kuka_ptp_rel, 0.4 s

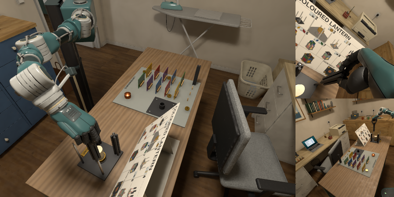R joints 76 115 -66 49 107 -70 -35, 152 -824 300, 0 -2 -100, 86 -52 1, 16, tips 15 29 124, 24 60 125, 6 59 126, -10 36 63, -22 41 52. Torso joints 741. Base. Camera 286 -1146 769, 11 71 -70, 99 -13 2

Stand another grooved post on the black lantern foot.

PTP_REL {A1 7.63, A2 1.49, A3 -13.74, A4 4.07, A5 2.00, A6 7.47, A7 -0.74}
GRIP(1.2)
